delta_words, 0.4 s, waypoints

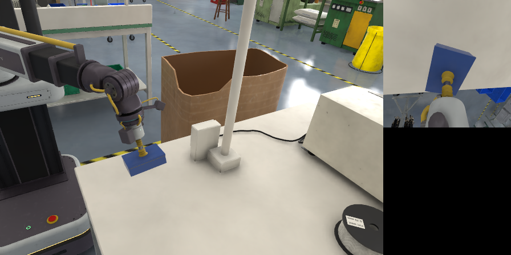R -100 472 572, 26 95 -16, 80 -30 -51, 0. Camera 592, 4 55 83, 100 -7 0

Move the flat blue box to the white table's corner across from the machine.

R left 65 down 56 away 23 tipaway 6 tipleft 10
